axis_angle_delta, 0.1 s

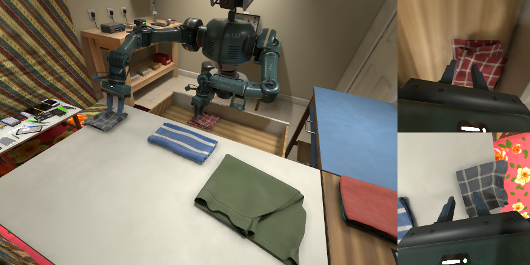R 681 -277 825, 32 -4 -95, -3 -100 3, 42. L 359 -17 706, 4 -7 -100, -97 23 -5, 36. Base. Camera 1177 286 1275, -74 -26 -62, -39 92 7

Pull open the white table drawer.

right position: 0.0 0.0 0.0
left position: 0.3 -0.3 -1.3; rotation: -0.04 -0.96 -0.29 0.4
base: 0.0 0.0 0.0
